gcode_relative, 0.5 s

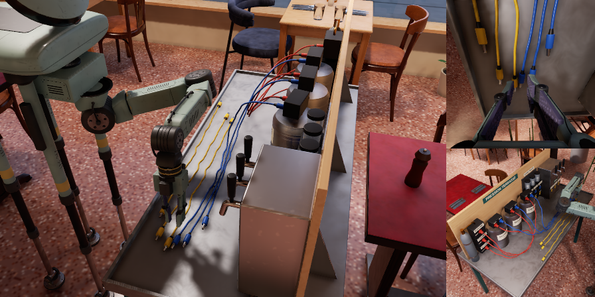R 604 -257 83, 8 -20 -98, 100 4 7, 25. Base. Camera 967 -935 922, -24 75 -62, 95 30 0

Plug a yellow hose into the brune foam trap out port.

M100 (base) -10.5 -33.3 0.0
